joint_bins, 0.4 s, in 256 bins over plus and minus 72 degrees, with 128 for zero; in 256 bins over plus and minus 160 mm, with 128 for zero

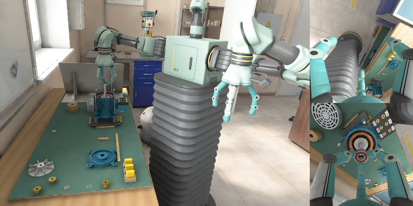R joints 103 62 -93 126 -118 114 124, 386 -291 244, 0 0 -100, 14 99 0, 27, tips 0 -23 146, 19 10 146, -18 10 146. L joints 104 80 -77 121 -130 144 7, 334 412 317, 0 0 -100, 94 33 0, 120, tips 0 68 146, 59 -33 147, -58 -34 147. Torso joints 453. Base. Camera 966 714 576, -64 -67 -36, -74 67 6

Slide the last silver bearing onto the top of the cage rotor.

124 129 124 129 126 121 132 22 128 128 128 128 128 128 128 128 128 128 128 128 128 128 128 128 216 128 128 128 128 128 128 128 128 128 127 128 128 128
